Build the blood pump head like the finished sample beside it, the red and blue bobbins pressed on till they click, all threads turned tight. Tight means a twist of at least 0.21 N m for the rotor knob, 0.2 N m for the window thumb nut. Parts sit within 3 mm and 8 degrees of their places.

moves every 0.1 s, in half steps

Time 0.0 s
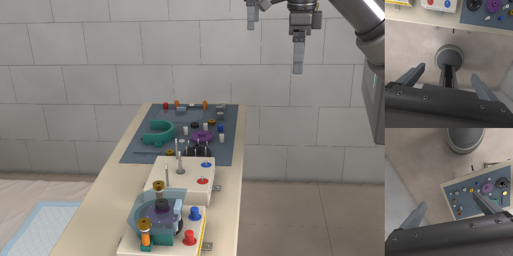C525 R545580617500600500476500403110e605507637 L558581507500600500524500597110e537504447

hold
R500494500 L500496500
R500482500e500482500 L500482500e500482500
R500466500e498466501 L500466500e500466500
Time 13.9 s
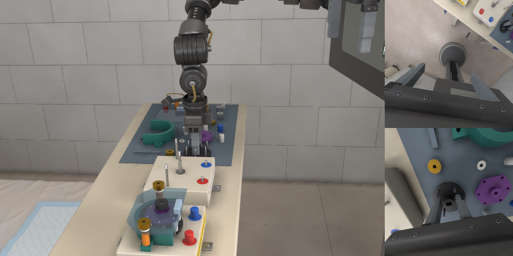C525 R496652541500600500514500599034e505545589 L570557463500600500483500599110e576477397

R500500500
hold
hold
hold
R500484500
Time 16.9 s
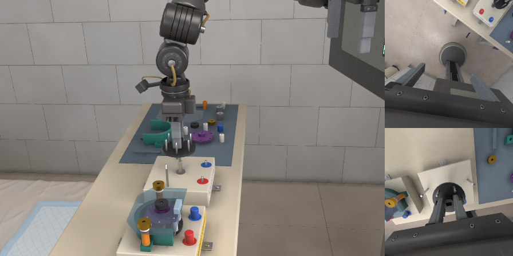C525 R485625499500600500514500599023e507530551 L570557463500600500483500599110e576477397

R500508500
R500514500
R500520500
R500522500
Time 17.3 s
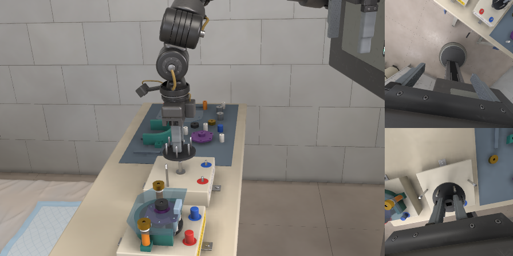C525 R485627499500600500514500599023e507533551 L570557463500600500483500599110e576477397

R502522499
R502520499
R500518500
R498512501
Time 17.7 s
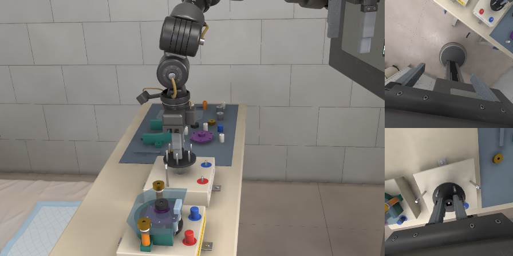C525 R485632499500600500514500599023e506536550 L570557463500600500483500599110e576477397

R497504502e502494496
R500500503e502492499
R502500503
R503502500
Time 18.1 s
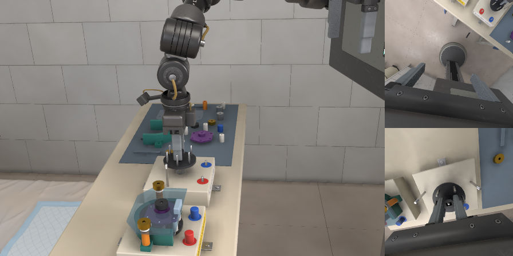C525 R485633499500600500514500599023e506535550 L570557463500600500483500599110e576477397

R500502497
hold
R500502500
hold
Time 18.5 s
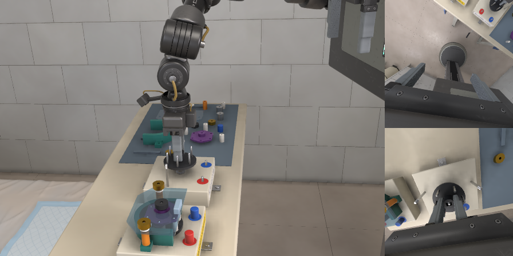C525 R485633498500600500514500599023e507536549 L570557463500600500483500599110e576477397

hold
hold
R500514503
R501530502
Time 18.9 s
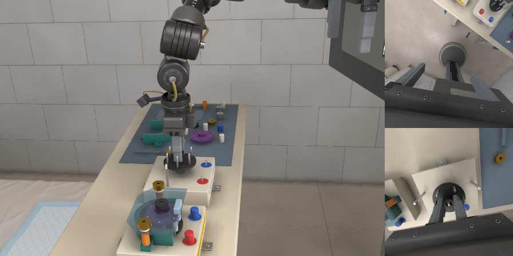C525 R485635499500600500514500599023e506536549 L570557463500600500483500599110e576477397

R500532500
R500526500501500502510
R500512500501500502508
hold
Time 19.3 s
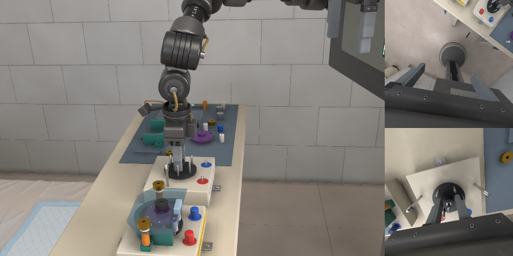C525 R485640499499600501514500599033e506540548 L570557463500600500483500599110e576477397

R500500500
hold
hold
hold
hold
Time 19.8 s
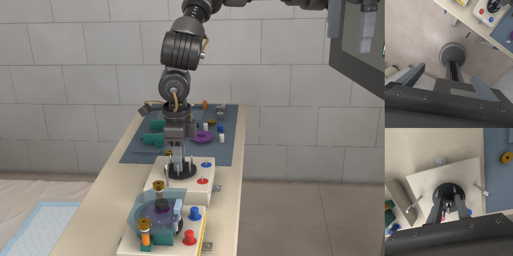C525 R485640499499600501514499599031e506540548 L570557463500600500483500599110e576477397

R501480502
R501460502
R501440502
R502428503500502500500
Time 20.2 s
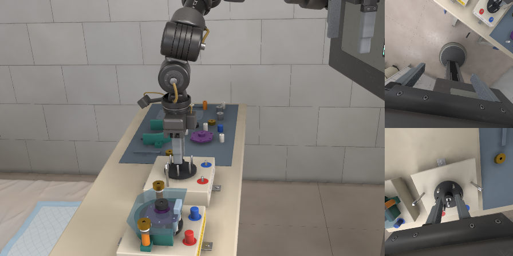C525 R485633499499600501514500599031e506535550 L570557463500600500483500599110e576477397

R503432510499506498500
R506450521499512498500
R510474528500516500500
R511490537500518500500
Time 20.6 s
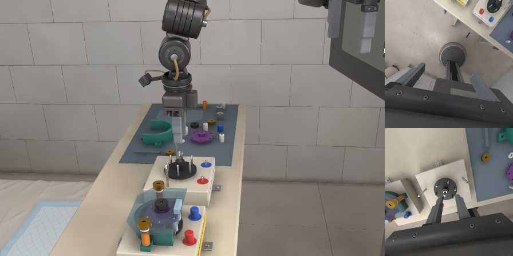C525 R487622502499600500522500598031e507528556 L570557463500600500483500599110e576477397

R516498556500520500500
R521500575500520500500e496492575
R528502593500524500500e499492590
R533506604500530500500
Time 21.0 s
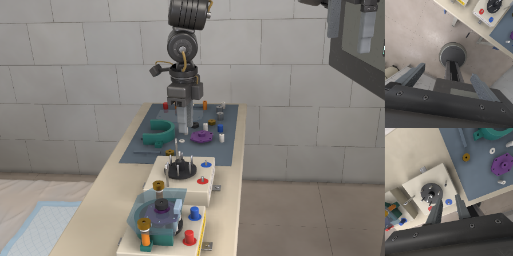C525 R491622517499600500537500593031e506527571 L570557463500600500483500599110e576477397

R533512606499532498500
R532516608500532497500
R532522608502534499500
R533528606502534499500e524516598
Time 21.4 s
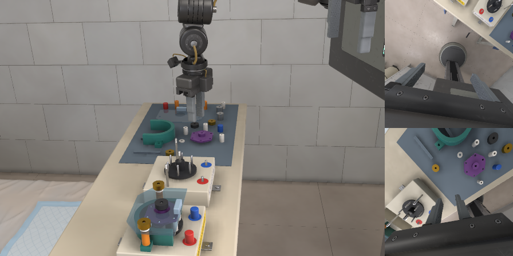C525 R497625540499600500558500581031e508530594 L570557463500600500483500599110e576477397

R533528604500534500500
R533528606500534500500
R533528606500534500500
R533528606502532499500
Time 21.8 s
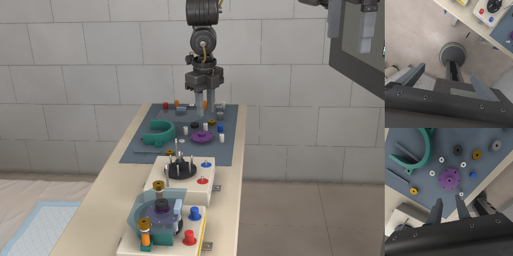C525 R504631562499600500576501565031e516535615 L570557463500600500483500599110e576477397

R532528608502532499500e557520595
R531528603500532500500e565520592
R532528602500532500500e570522585
R531528600500530500500
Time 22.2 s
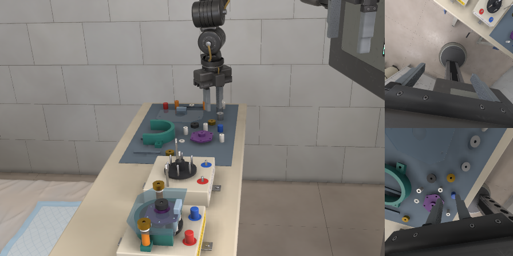C525 R511637585500600500589500545031e530539635 L570557463500600500483500599110e576477397

R527526589500526500500
R524526575500522500500
R514522550500518500500e544526536
R509518531502516499500e526522520
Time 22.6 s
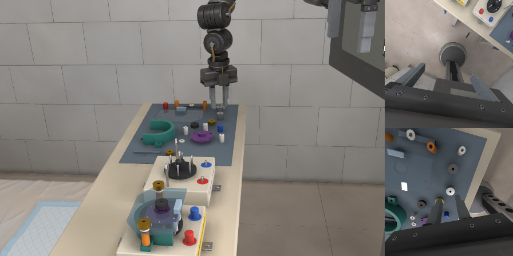C525 R516643600499600499596501529031e543545647 L570557463500600500483500599110e576477397

R503510513
R500504503
R499498498501500502500
hold
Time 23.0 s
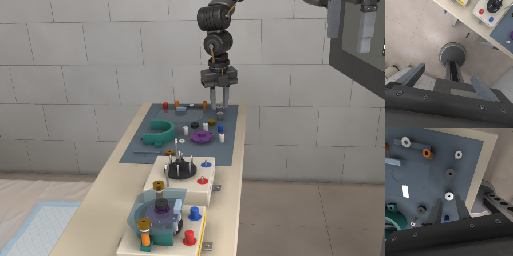C525 R516644602500600500597500525031e544546648 L570557463500600500483500599110e576477397

hold
R501510502
R501522502
R500530500
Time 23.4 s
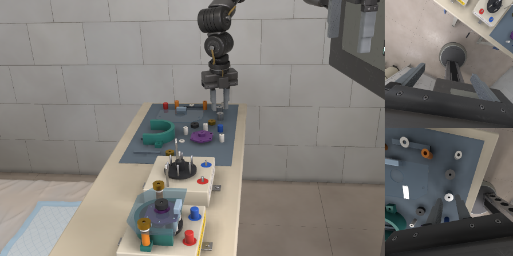C525 R516646602499600500597501525031e544547647 L570557463500600500483500599110e576477397

R500532500
R500526500
R500516500
R502508499
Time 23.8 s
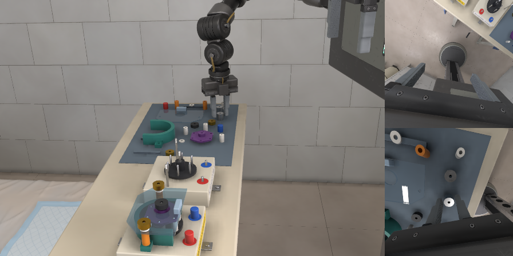C525 R516652602500600501597500525031e542550646 L570557463500600500483500599110e576477397

hold
hold
R500498500500500500469
hold
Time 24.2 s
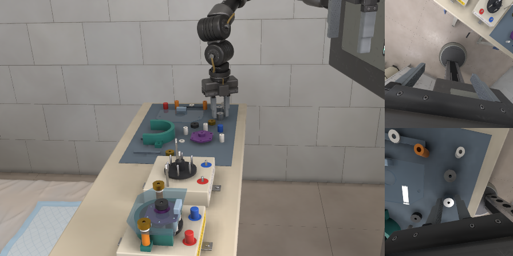C525 R516652602500600500597500525031e542550646 L570557463500600500483500599110e576477397

hold
R500500500
hold
hold
R499484498
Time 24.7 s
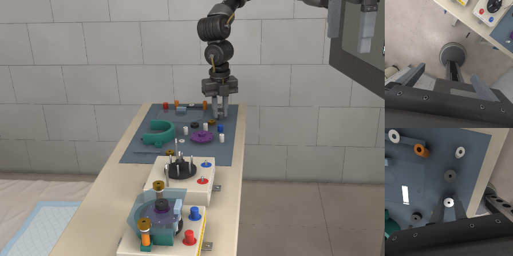C525 R516652602500600501597500525022e542550646 L570557463500600500483500599110e576477397

R497468492
R491460469
R485460446
R476464422
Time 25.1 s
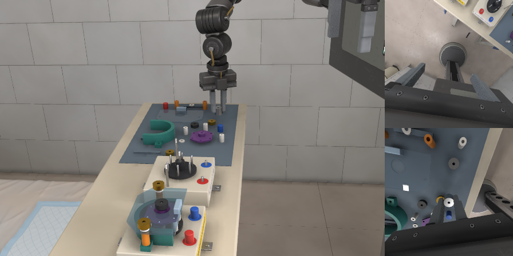C525 R514644595499600500597501525022e539547644 L570557463500600500483500599110e576477397

R470470407e427476433
R467472401e423476418
R469472400e429474416
R470472401
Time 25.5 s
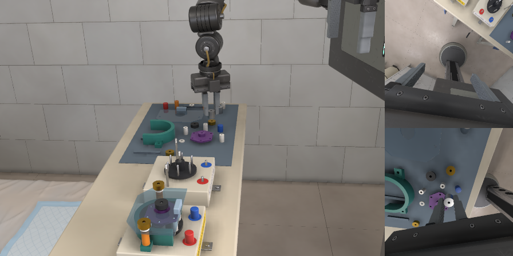C525 R507638574500600501597500525022e523542628 L570557463500600500483500599110e576477397

R470472401
R470474401
R469474402
R470474401
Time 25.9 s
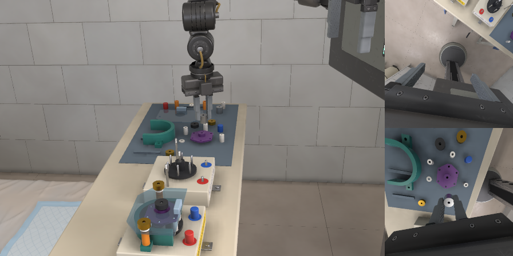C525 R501632553500600501597500525022e512538609 L570557463500600500483500599110e576477397

R470472401e468478411
R470472401498500501500e474476409
R469472402e480476406
R469472400e485468397
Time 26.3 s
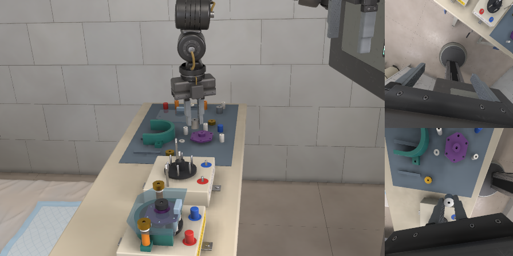C525 R495627532500600500597500525022e506534589 L570557463500600500483500599110e576477397

R469474400e491468395
R468478405e496480404
R472488410
R478510431
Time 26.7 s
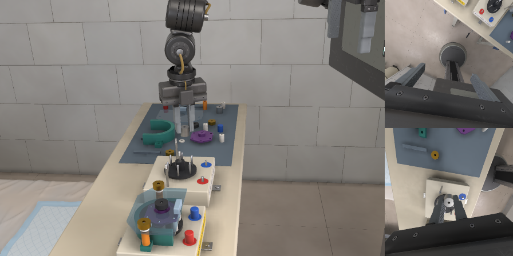C525 R488623512500600500597500525022e505530568 L570557463500600500483500599110e576477397

R486532453
R490536475
R494524487
R498512494
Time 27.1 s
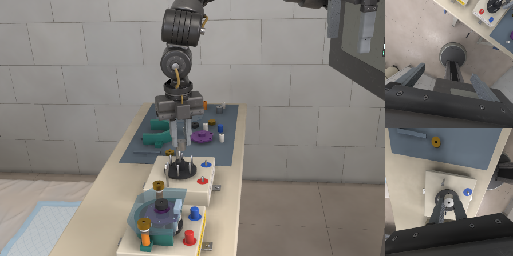C525 R487630507499600500597501525022e505535560 L570557463500600500483500599110e576477397

hold
hold
hold
R500504500
